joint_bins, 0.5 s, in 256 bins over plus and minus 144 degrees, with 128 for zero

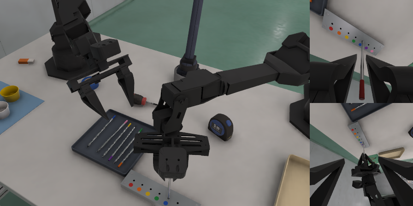R joints 44 13 88 20 39 -27, 430 -58 206, 33 61 -72, -87 50 2, 66. L joints 44 47 38 -10 88 62, 502 91 110, 19 5 -98, -31 95 -1, 18. Camera 841 185 637, -70 -26 -66, -35 94 0

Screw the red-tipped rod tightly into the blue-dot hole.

128 128 128 128 128 128 254 128 126 131 129 126 116 0
